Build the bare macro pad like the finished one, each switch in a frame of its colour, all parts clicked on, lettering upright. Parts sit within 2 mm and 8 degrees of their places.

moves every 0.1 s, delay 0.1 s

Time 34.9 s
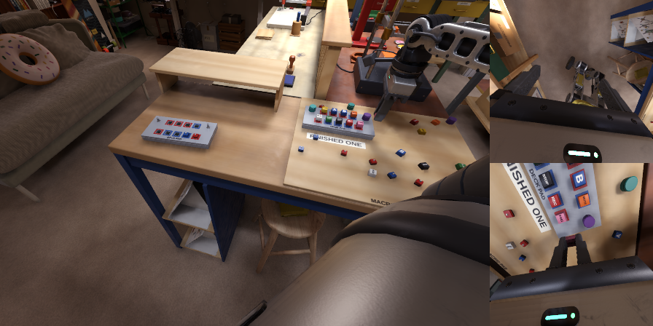C549 R596592373500600501533500594017e610532302 L397535234500600500563500578110e389512170 E466549

R434500497499476500500
R434500497500476501500
R434500496500476501500
R434500496500476501500e475492526 Le500500501
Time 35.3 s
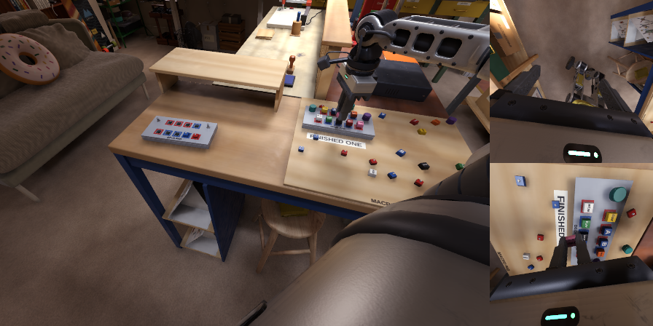C549 R567591372500600500497500600017e604530310 L397535234500600500563500578110e389512170 E466549

R435500497500476500500
R435498498500477500500
R435500496500477501500
R435500497500476501500
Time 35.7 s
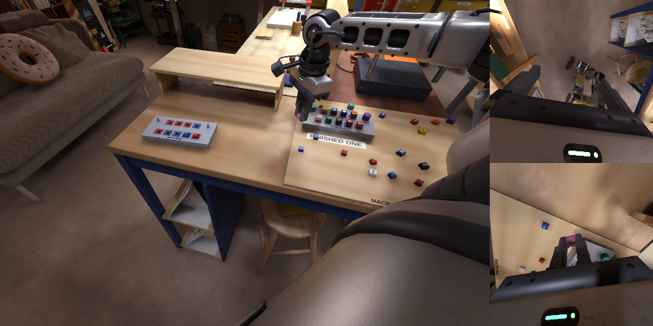C549 R539591371500600500462500592017e591527322 L397535234500600500563500578110e389512170 E466549

R435500497500476500500
R434499497500476500500e451494520
R435499497501476501500e448495517
R435499497501476501500e445497513
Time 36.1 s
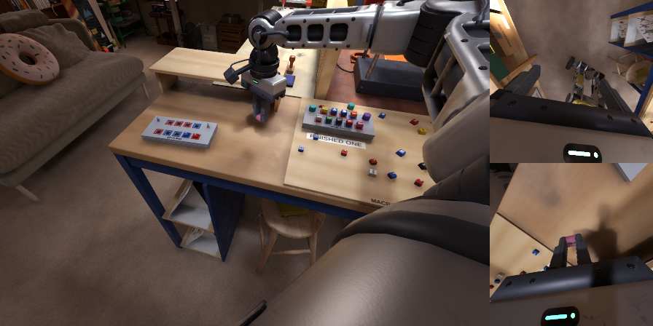C549 R510591369500600499431500573017e571525333 L397535234500600500563500578110e389512170 E466549

R435500497500476500500
R436501497500477500500
R441506497500478501500
R450511497501481501500
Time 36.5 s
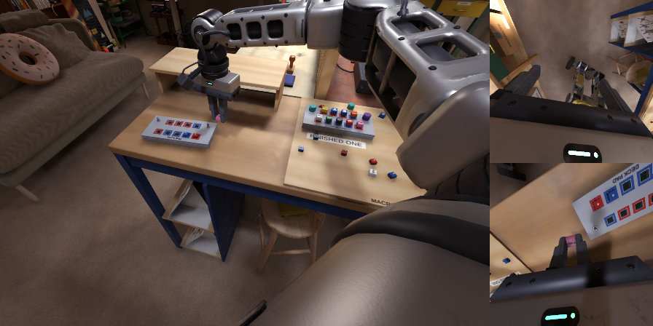C549 R482591368500600499410500544017e546525337 L397535234500600500563500578110e389512170 E466549

R468517498501485500500
R484519499501490500500
R495512501500495501500
R499504501
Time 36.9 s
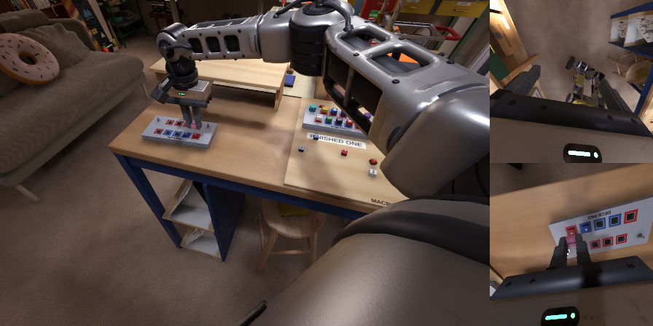C549 R467597367500600500402500522017e530530335 L397535234500600500563500578110e389512170 E466549

R500500500500500500500
hold
hold
hold
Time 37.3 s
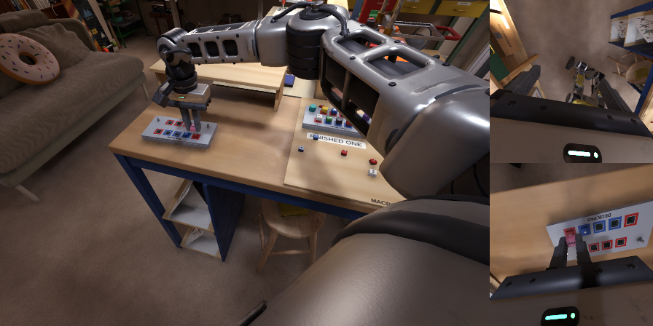C549 R467598367500600500402500520017e530530335 L397535234500600500563500578110e389512170 E466549

hold
R501499501
hold
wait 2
R500506498
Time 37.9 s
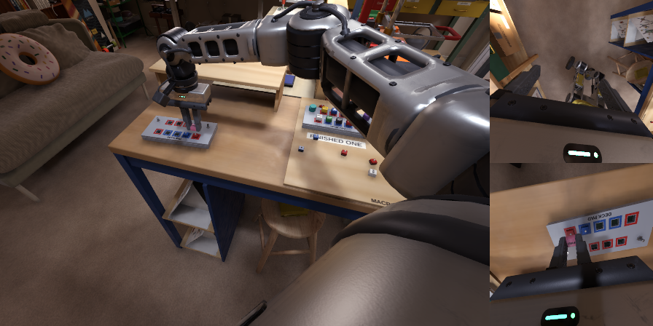C549 R467598368500600500402500521017e530530335 L397535234500600500563500578110e389512170 E466549

R500511497
R500512498500499500500
R500509499
R500510500
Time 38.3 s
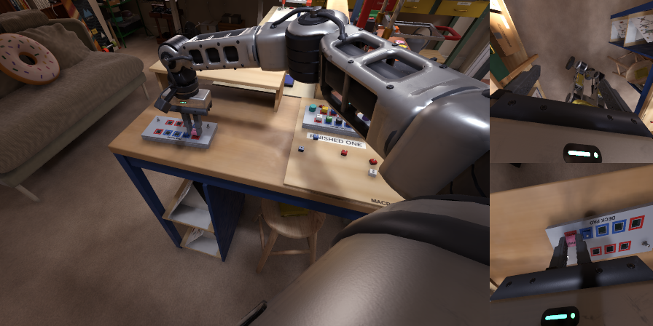C549 R467602367500600500402500520017e530532335 L397535234500600500563500578110e389512170 E466549

R500512500
R500514500
R500516499
R500517499
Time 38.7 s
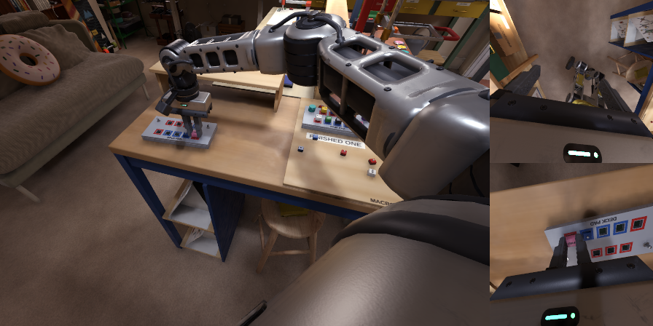C548 R466603368499600500402499520017e529533335 L397535234500600500563500578110e389512171 E466549

R500516499
R500512499
R500508499
R500505499
R500503499
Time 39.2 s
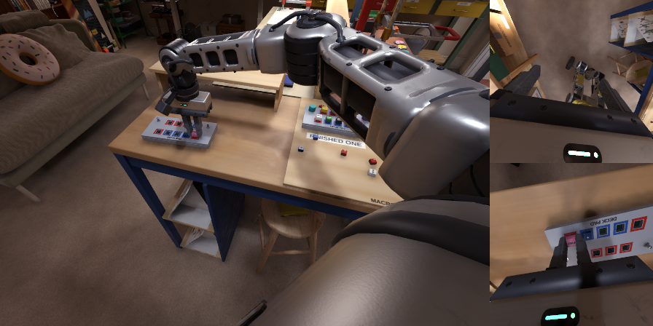C549 R467603367500600500402499520017e530533335 L397535234500600500563500578110e389512170 E466549

hold
hold
R500501499
R500499499
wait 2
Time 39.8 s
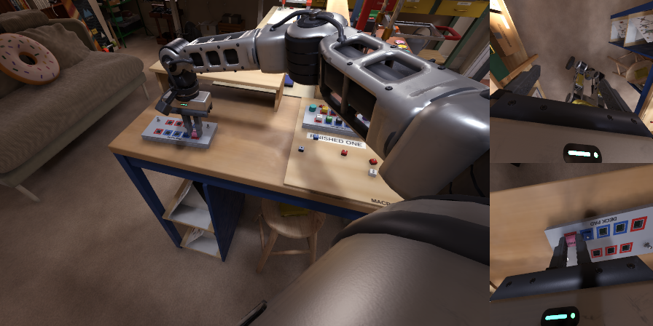C549 R467603367500600500402500520017e530533335 L397535234500600500563500578110e389512170 E466549

R500499499500500500510
R500499499500500500509
R500499500
hold
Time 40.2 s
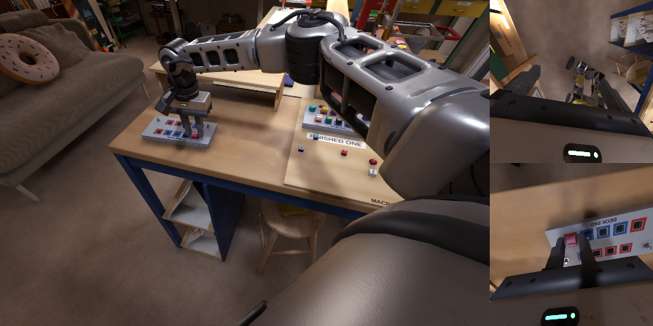C549 R467603367500600500402500520026e530533335 L397535234500600500563500578110e389512170 E466549

R500498500
R500489500
R503480500500501500503
R516481496500502500500
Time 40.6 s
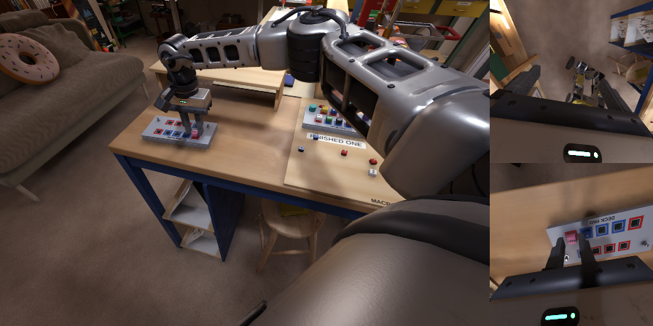C549 R467600367500600500402500520027e530532335 L397535234500600500563500578110e389512170 E466549

R532488492499504500500
R548493490499506500500
R558496487500507500500
R563497485500508500500e566493494
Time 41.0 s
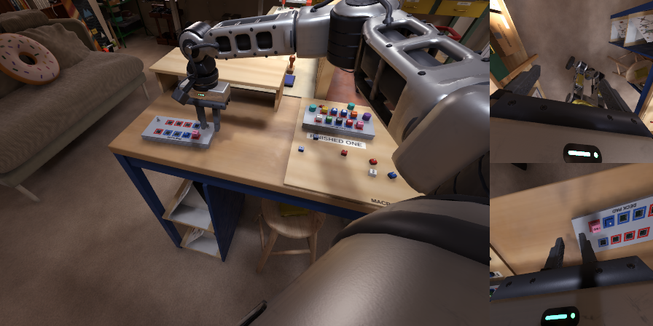C549 R483595363499600500404499527029e545527337 L397535234500600500563500578110e389512170 E466549

R565499485500508499500e564494488
R564500485499508499500e560498483
R564500484499508500500
R564500484500508500500
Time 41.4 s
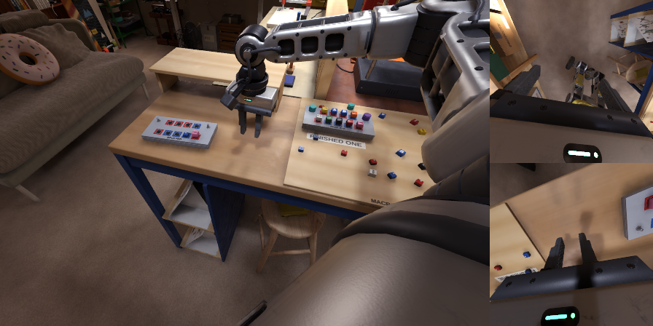C549 R510594356499600500407499538029e573525332 L397535234500600500563500578110e389512170 E466549

R564501483499508499500
R563501483499508499500
R563501483500508499500
R563500482500508499500
